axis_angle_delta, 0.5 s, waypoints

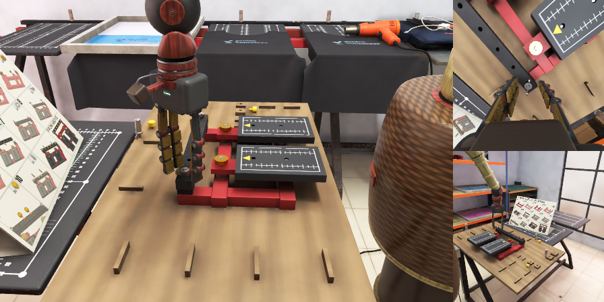R 570 175 97, 0 0 -100, -89 46 0, 49. Camera 370 729 461, 18 -85 -50, -98 -21 -1

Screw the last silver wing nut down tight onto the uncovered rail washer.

position: 0.0 0.0 0.0; rotation: 0.00 0.00 1.00 69.7
